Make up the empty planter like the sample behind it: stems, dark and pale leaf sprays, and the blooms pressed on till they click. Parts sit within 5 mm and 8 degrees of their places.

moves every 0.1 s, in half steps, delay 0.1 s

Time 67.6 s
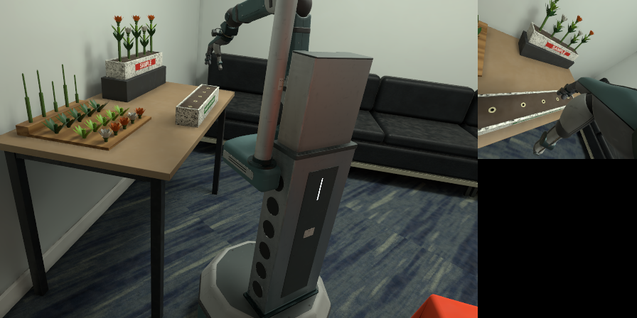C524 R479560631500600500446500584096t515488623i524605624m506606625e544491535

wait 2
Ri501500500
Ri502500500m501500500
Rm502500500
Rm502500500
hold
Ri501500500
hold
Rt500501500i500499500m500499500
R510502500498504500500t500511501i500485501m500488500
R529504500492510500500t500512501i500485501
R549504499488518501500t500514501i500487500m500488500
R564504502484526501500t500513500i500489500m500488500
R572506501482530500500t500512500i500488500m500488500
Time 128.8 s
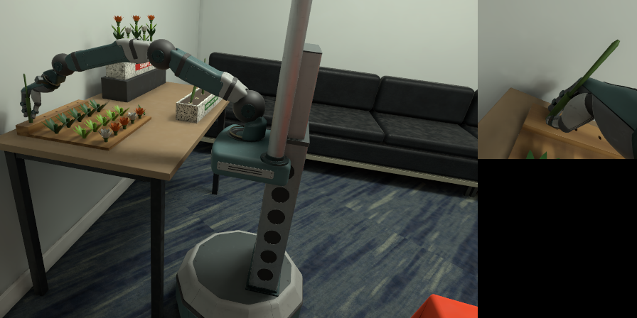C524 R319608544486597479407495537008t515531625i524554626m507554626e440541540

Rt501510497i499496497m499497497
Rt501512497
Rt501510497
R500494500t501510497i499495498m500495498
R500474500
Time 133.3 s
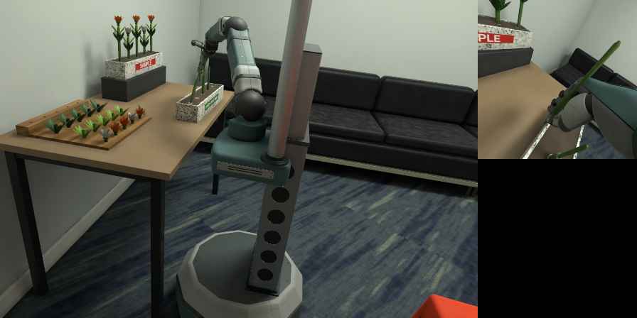C524 R461584712476597505502496600005t515534624i524553626m506554626e500521596

R576522547502512500500
R554518533502510500500
R536514523
R521506514
R512504508500502500500
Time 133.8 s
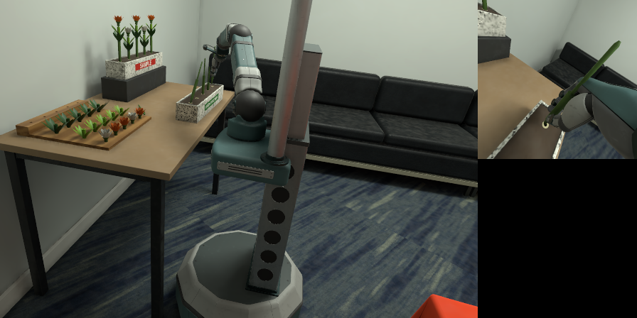C524 R473588720476597507509495599005t515534624i524553626m506554626e504526601

R505500505
hold
hold
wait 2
Rt500512496i498492497m500493496
hold
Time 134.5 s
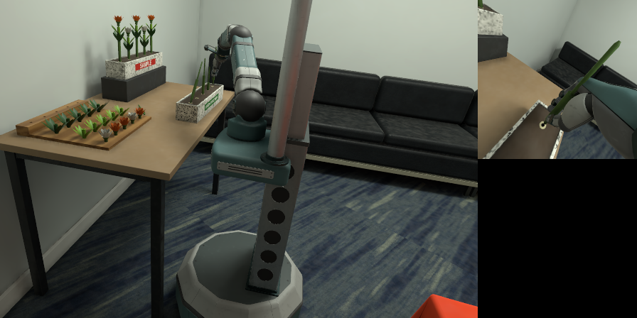C524 R474588721476597507510495599005t515534624i524553626m506554626e504527602

hold
R500508500
R498516502498498498500
R498520502
R498520502
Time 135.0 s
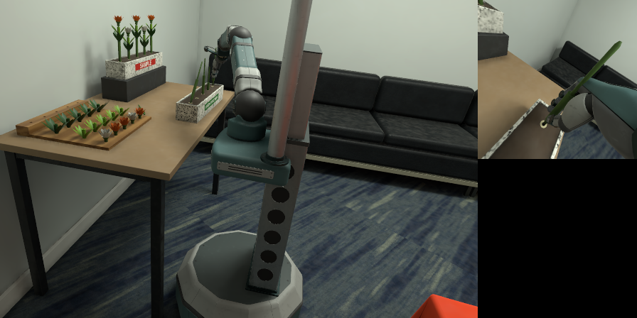C524 R474591721477597506509496600005t515533624i524552625m506554625e504528603

R500516500
R500514500
hold
hold
hold
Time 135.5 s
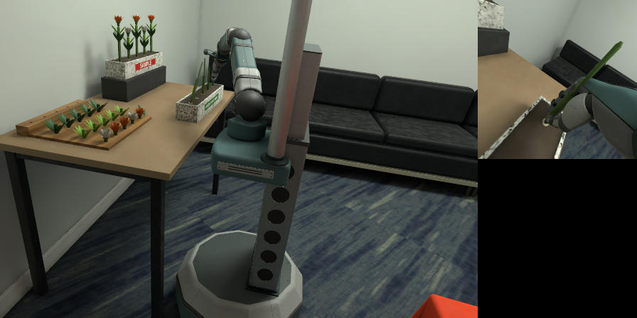C524 R474594721477597506509496599005t514533624i524552625m506554625e504529604

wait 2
R500508500t501507498i499497498m500496498
R500516500t500501500i500499500m500499500
R500520500t500498500i500502500m500502500
R500516500t500496500i500504500m500504500
R500510498t500490499i501516500m500513499
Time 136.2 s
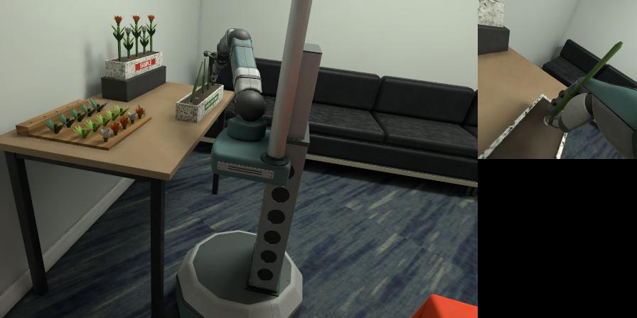C524 R474597721477597506509496599007t514532624i525553626m507555626e504530604

Rt501480499i500522499m500524499
R500500500t501486500i500520500m500518500
Rt500494501i499511500
hold
Rt500501500i499501500
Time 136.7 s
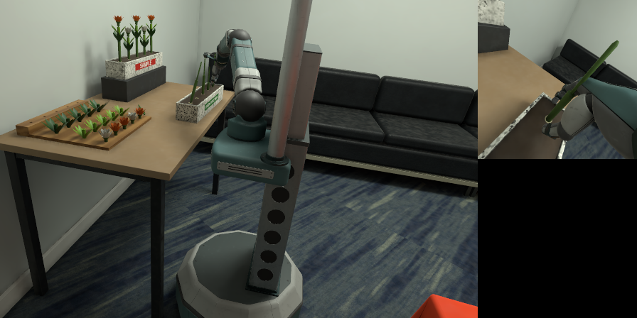C524 R474598721477597506509496599047t515515624i525576625m507577625e504530604

hold
hold
hold
hold
hold
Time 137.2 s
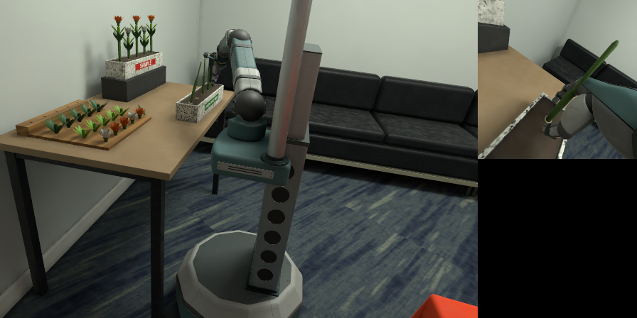C524 R474598721477597506509496599046t515516624i524577625m507577625e504530604

hold
R522490497500504500500
R547480492500506500500
R562472476500510500500
R562470458498510502500
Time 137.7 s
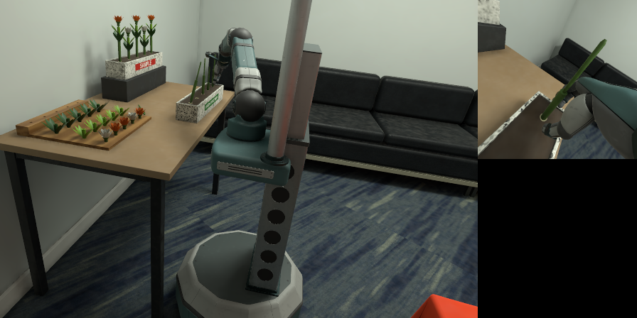C524 R479596721477597507511496599046t515516624i524577625m507577625e506528603

R548474428498510502500
R530480405497510505500
R511488391497508507500
R498492390498508509500
R490496388496506509500
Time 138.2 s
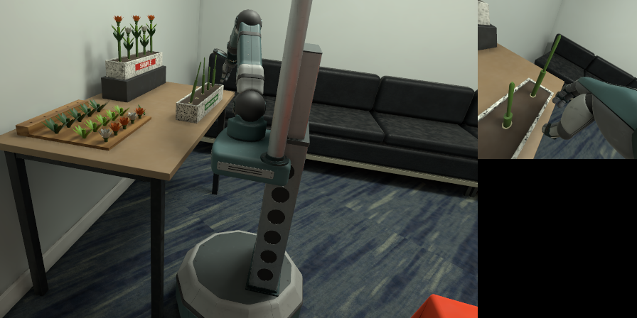C524 R489590698473596508521497598046t515516624i524577625m507577625e511506582

R484498389496506509500
R480500390494506510500
R478500390494506510500
R476498391496504509500
R474498391496502509500
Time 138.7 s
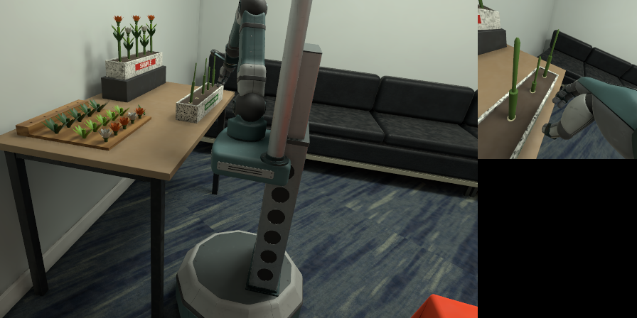C524 R485590670465593508527502596046t515516624i524577625m507577625e513495560

R472500391494502510500
R468500392494498510500
R461500396495494507500
R453500400495490505500
R449502417497486503500
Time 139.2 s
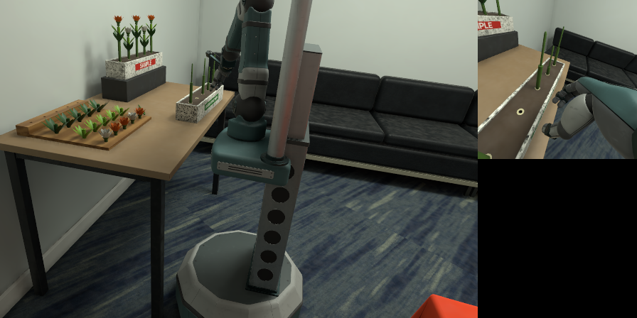C524 R478590642458591505525507597046t515516624i524577625m507577625e516491539

R447502436498484502500
R453502461498486502500
R461502480498490500500
R472502494498494500500
R483500498
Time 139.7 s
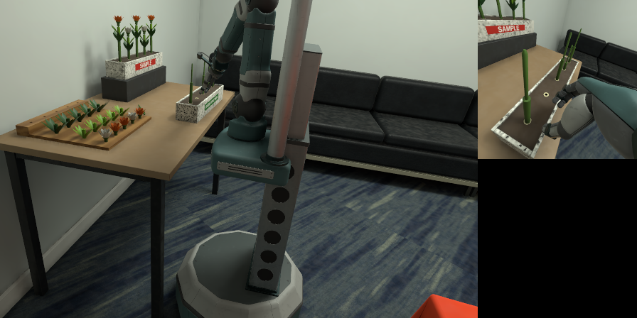C524 R468590630457590500515508599046t515516624i524577625m507577625e517490535

R491500498500498500500
hold
hold
hold
hold
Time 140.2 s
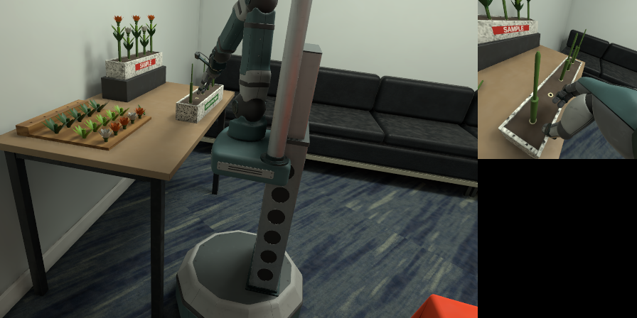C524 R466590629457590499513508599046t515516624i524577625m507577625e517490536

hold
hold
Rt500498501i499503501m500497499
Rt500491502i498512502m499484491
Rt500481501i495521501m498472474
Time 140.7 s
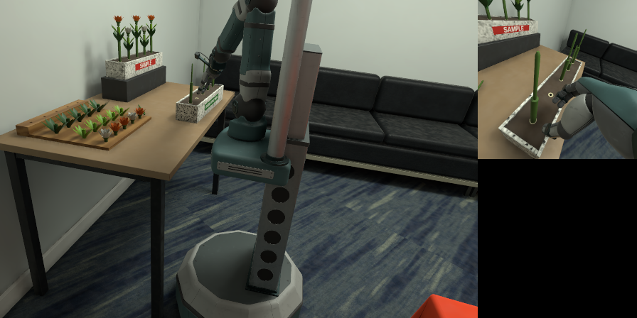C524 R466590629457590499513508599047t515516624i524578626m507577625e517490536

Rt500476498i494523497m499471457
Rt500481497i496516496
Rm500494477
Ri498506498m501499493
Ri497504499m501500495
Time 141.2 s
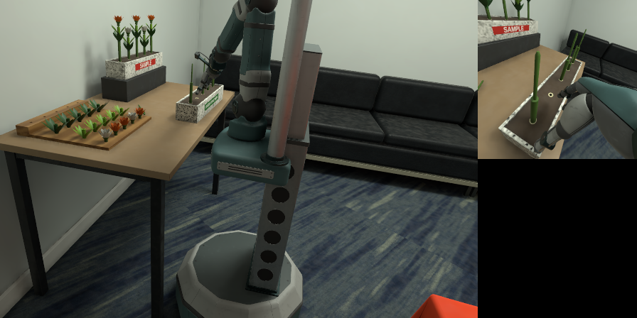C524 R466590629457590499513508599069t515489623i518602625m505544580e517490536

Rm501500497
hold
Ri500501500
hold
hold
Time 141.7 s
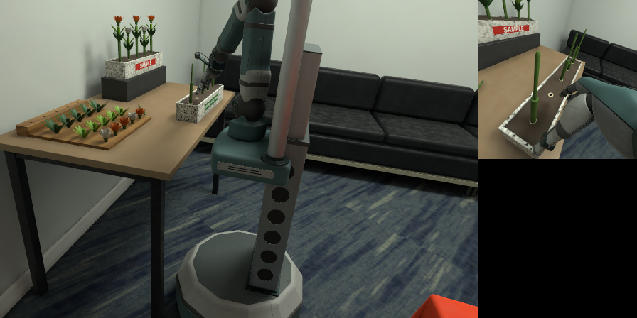C524 R466590629457590499513508599072t515488623i515606624m506544575e517490536

R502474500t500506501i500497501
R501446496t501516501i500489502
R490418494501500504500t500515500i499489502
R476404493503498505500t500512495i500486497
R459402499504494507500t500511489i500489493
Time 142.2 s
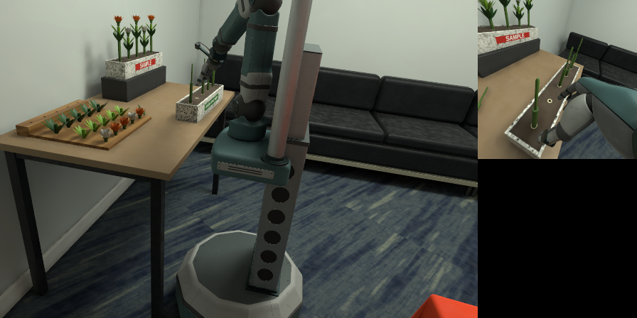C524 R465578628456590499513507599052t515503624i515595626m506544575e520491529

R444410504504494507500t500511484i500489486
R424436517504492509500t500505491i501490485
R409466526506490511500t500504492i500497492
R402504530507490513500t500502498i500499497
R402534528505492513500t500503498i500500501m500500499
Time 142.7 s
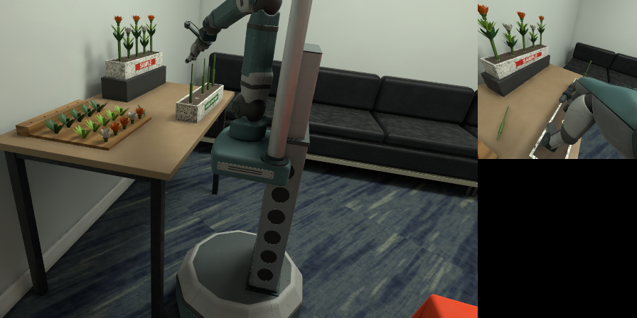C524 R444562633448586500505503600031t516515608i516579610m506544575e518490533

R405554525505494513500t500499500i500500499
R409564522505494515500t500502500i500497499
R412570519505496515500t500505499i500495498m500500497
R416574518503496516500t500508499i501493499
R418578518503496514500i501495499m500500497
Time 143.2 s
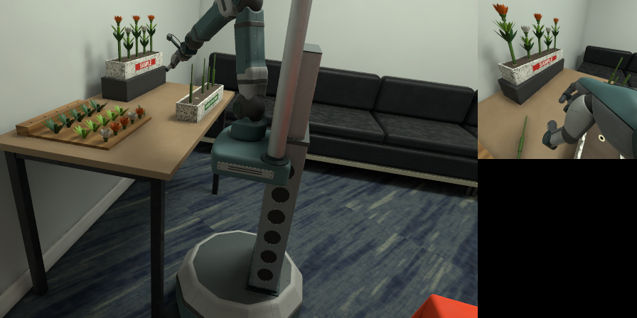C524 R420577639439579500500500600024t516520607i516574608m506544572e504493551

R419580516503496514500t500496499i500503499m500499503
R419580516503496514500t500494500
R424582517503496514500m500500503
R426586518503496512500
R432586517502496508500
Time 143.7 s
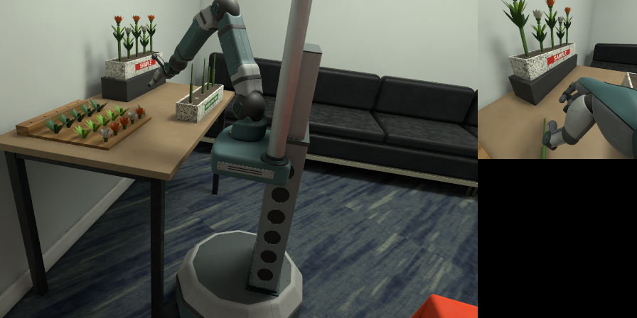C524 R400598643431572499497498600029t516517607i516577607m506543574e485505567

R443580512501496506500
R461570509
R477554507
R489538505
R496522501500500500500
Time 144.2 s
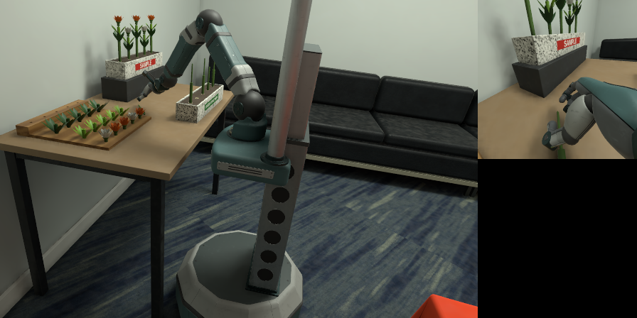C524 R390613646429571498495498600029t516517607i516577607m506544574e475515575

R500512500
R500506500
hold
hold
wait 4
R497518507500500498500
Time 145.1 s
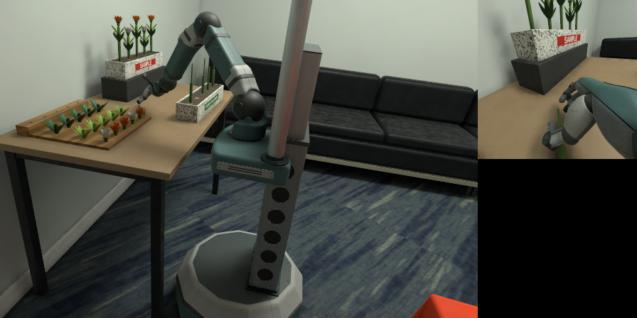C524 R390615646429571498494498600029t516517607i516577607m506544574e474517577

R494536511497500497500
R494540511
R498530509
R501524504500500500500
R500520502
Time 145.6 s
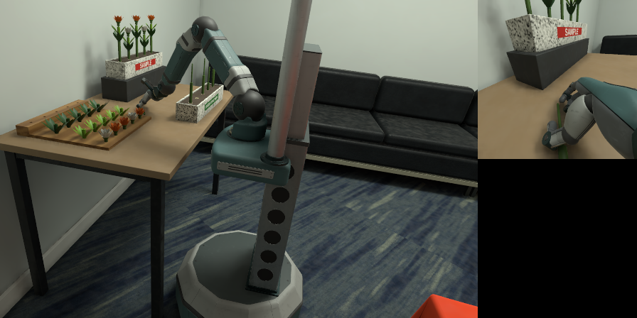C524 R389623648430572497495499600029t516517607i516577607m506544574e470522580

R500510500
R500504500
hold
hold
hold
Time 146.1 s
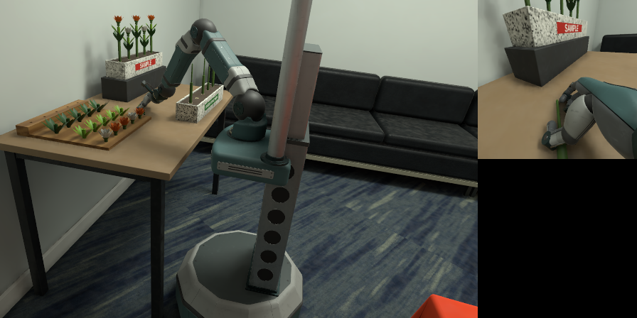C524 R389625648430572497495499600029t517516607i516577607m506544574e470523581

hold
Rt499502499i500498500
Rt501512499i501488500
hold
Rt501510500i502488500
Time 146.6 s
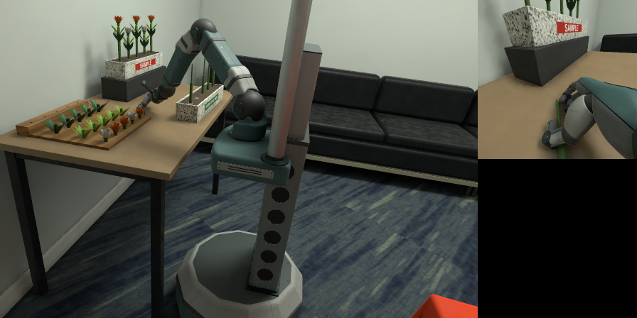C524 R389625648431572497495499600020t517522606i517570608m506544574e470523581

Rt500505500i500495500
Rt500503500i500495500
Rt500505500i500496500
Rt500498500i500498500
Rt500498499i501496499m500500497
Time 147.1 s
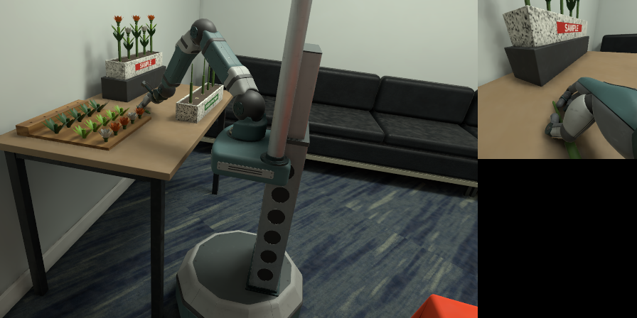C524 R389625648430572497495499600006t518532607i518561608m506544574e470523581

Rt500498499
Rm500500497
R500500500501496494500t500501500m500500497
R500500500501492485500t500504501i499501501m500500503
R500498500502488479500
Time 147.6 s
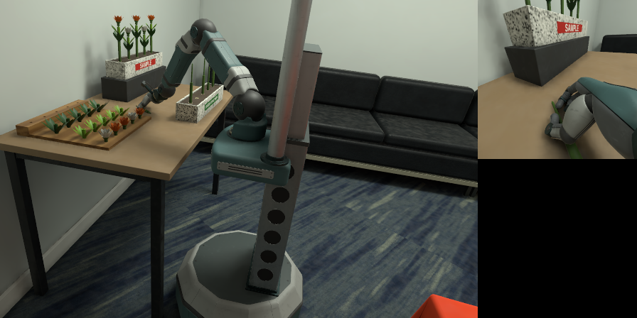C524 R389625648432573497494499600006t518530606i519558607m506544571e470523581

R500498500505484474500
R498500500506480470500t500502499i500498500m500501500
R498502500506478470500m500500497
R498502500506476472500
R500502498509474474500t499502498i500498499m500500497
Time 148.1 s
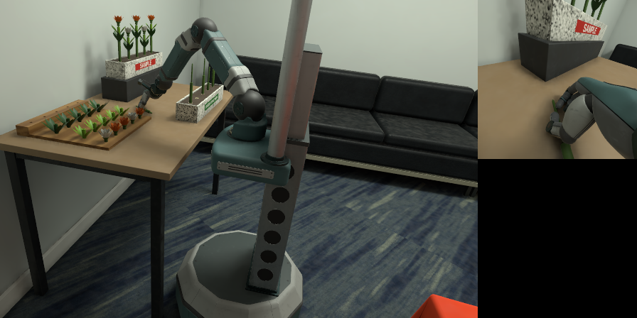C524 R389625648453588490476498597003t519533606i518558607m506544572e470522580

R500502498509474474500t499502499m500500497
R498504498509474476500m500500497
R498502500509472477500m500500497
R498502500511472477500
R498504498512472479500
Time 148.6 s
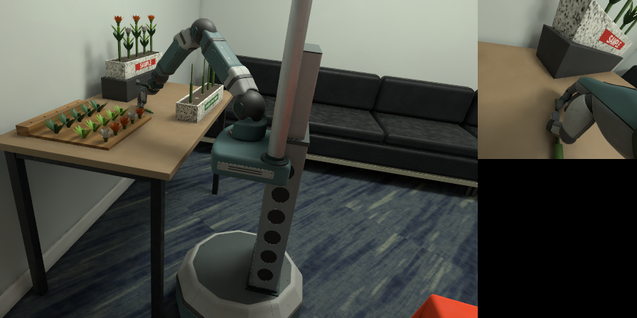C524 R390625648475596490455498589001t519534606i519556606m507544568e470523580

R498504498512472481500
R500504498514470481500t499500500i499502501
R500504500515470482500m500500501
R498504500515472484500t499499501i499502502m500500502
R498504500515472484500
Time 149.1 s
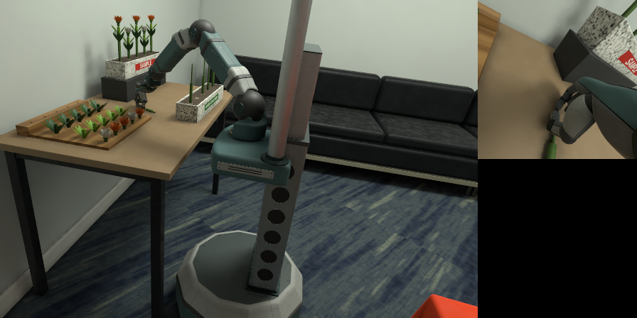C524 R391625648494600498433497574001t518535605i519556606m507544567e469524580

R498504500517470484500t500501500i500500501
R500504498517470486500m500500499
R498502498518470488500t500499500i500502501m500500502
R498498498520472487500t500500501
R498498500520472489500
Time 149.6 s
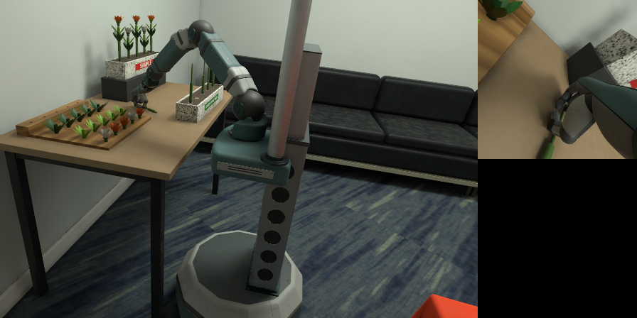C524 R391626649506599513416498554001t518535606i519557607m507544569e468525580

R500500500522472489500m500500504
R500500498523472491500
R500500498523472491500
R500500498525474492500
R500500500525474494500
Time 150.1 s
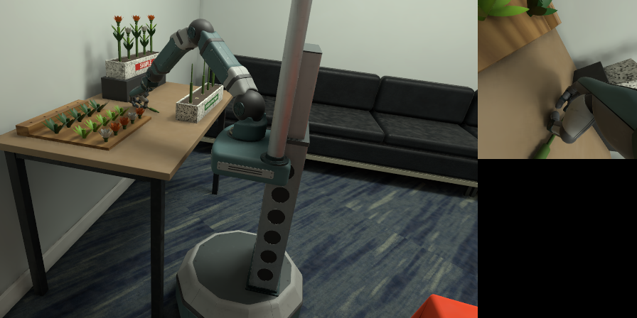C524 R391626649509593534405498530002t518535607i519559608m507543574e468523578

R500500500527476494500
R500500500528476496500
R502500498528478496500
R502500498528480498500
R500500498524484499500
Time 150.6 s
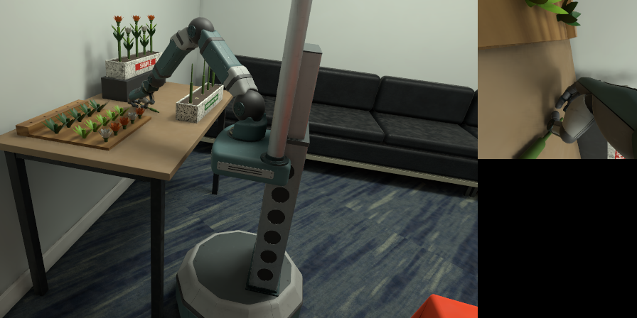C524 R390625650503582558400498507001t518535607i519559608m507544574e468522577

R500500500518490500500
R500502500510494500500
R500502500506496501500
hold
hold
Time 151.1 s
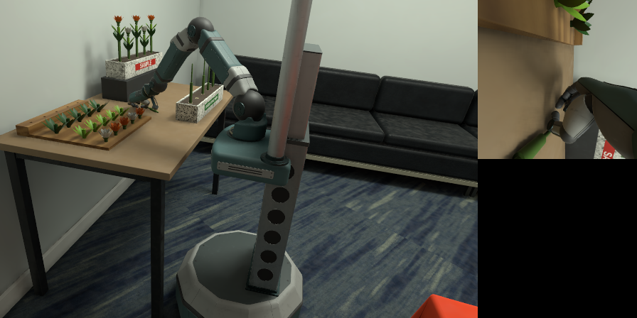C524 R390625650497572569400498498001t518535607i519559608m507544574e468522577

hold
R500486498
R499472496
R499466494
R501474494
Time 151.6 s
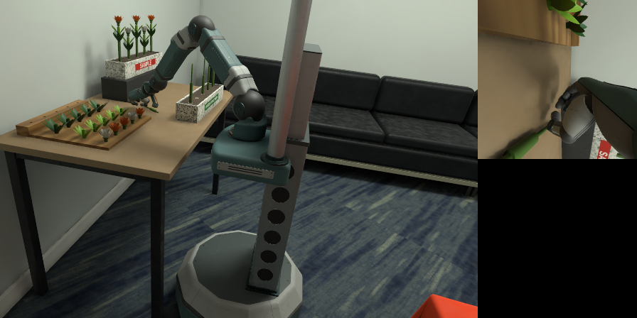C524 R390621650496572569400497498001t518535607i519559608m507544574e469520576

R501484496
hold
hold
hold
R502498500495504503500t499488500i498512500
R504496499490510508500t497482501i498518500
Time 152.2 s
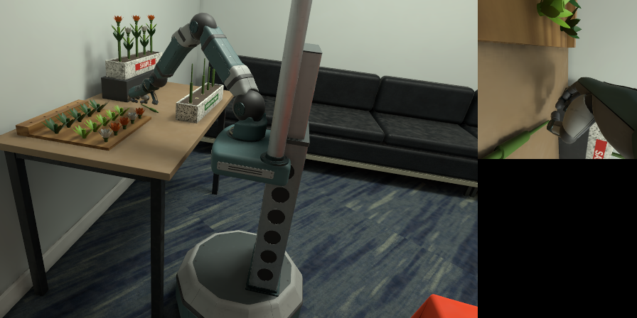C524 R390618649496572569400497497001t518535607i519559608m507544574e470518574

R508494498483516514500t498484501i498516500
R512492497477520515500t499491500
R512492497475522518500
R512492497477524517500
R512494497477524517500
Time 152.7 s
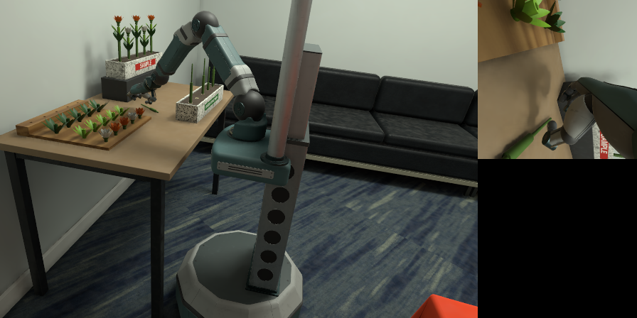C524 R392617648497582557402487514029t516517607i516577608m507544574e472516574

R514494497477524517500
R514496497477524517500
R512496497478524519500
R512494497478524519500
R514496497477524517500
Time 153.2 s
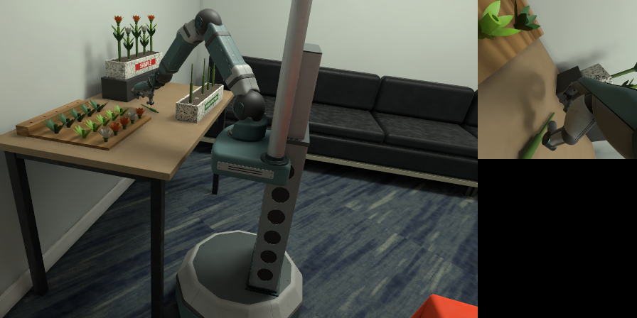C524 R396616646492592538412476541029t516517607i516577608m507544574e475514573

R514498499477524517500
R514498499477524517500
R514498497478524519500
R514500497480524519500
R514502497480524519500
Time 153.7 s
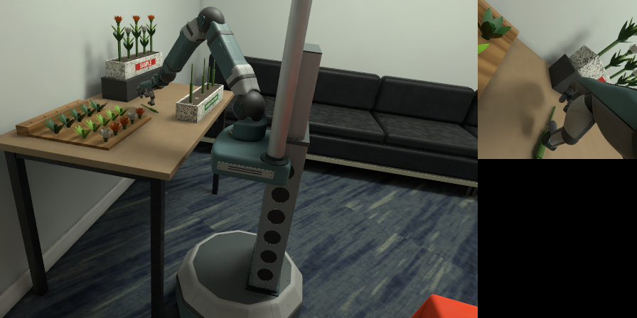C524 R399616645483596521428473564029t516517607i516577608m507544574e477512573

R514500497477524517500
R516502497477524517500
R516504497480524519500
R516504497480526519500
R516504497480526519500
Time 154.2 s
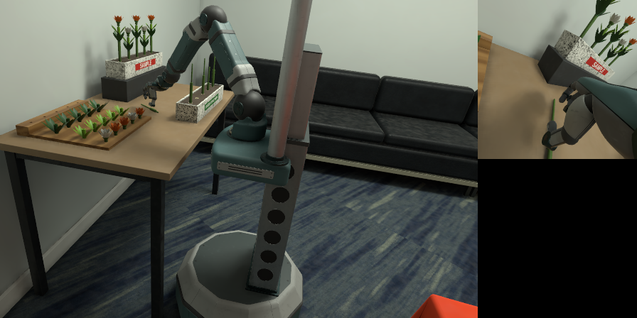C524 R402616643470595508449477583029t516517607i516577608m507544574e479511573

R516504497479524517500
R514506497479524517500
R513506495480526519500
R515506495480526519500
R513506495481522516500
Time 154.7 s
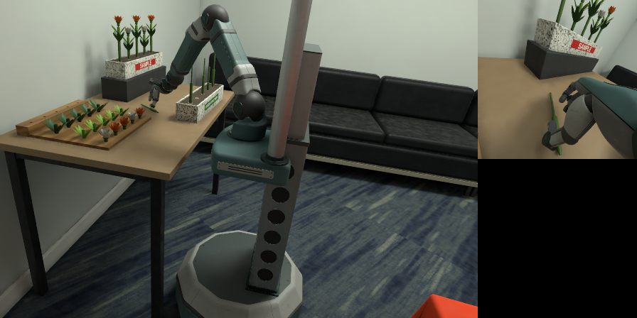C524 R405617642457590499470487594029t516517607i516577608m507544574e480510573

R512506497485518514500
R508504498490514510500
R506502499493508506500
R504502499497504503500
R502502500498504502500
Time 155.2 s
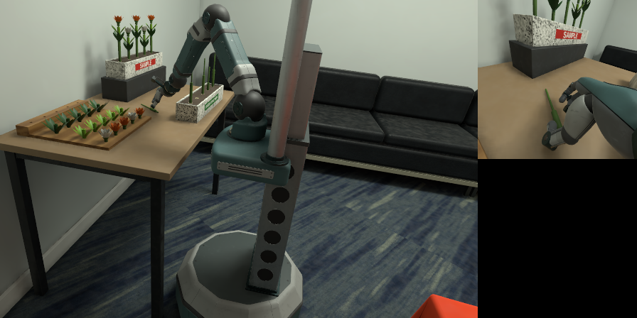C524 R407618641446584495486497599029t516517607i516577608m507544574e481510573

hold
hold
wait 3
R500512502498500498500
R500526502
R500530502
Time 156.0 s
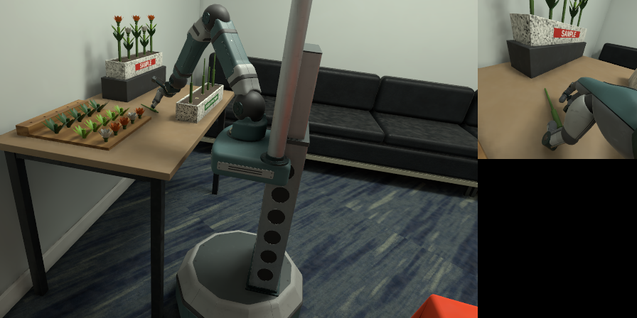C524 R407620641446584495487498599029t516517607i516577608m507544574e480511575

R500524502498502500500
R500520502
R500516502500500500500
R500510500
hold
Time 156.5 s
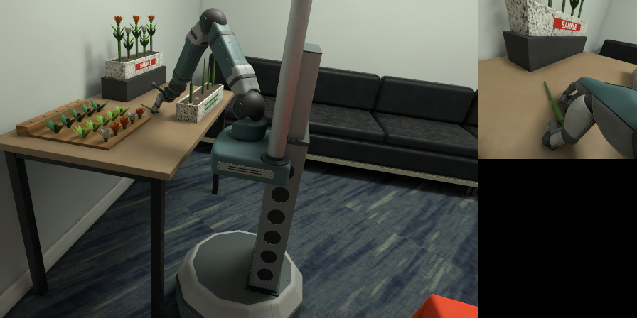C524 R407626641446584494488499599029t516517607i516577608m507544574e478514577

hold
Rt501513499i501488500
hold
Ri501488500
Rt501505500
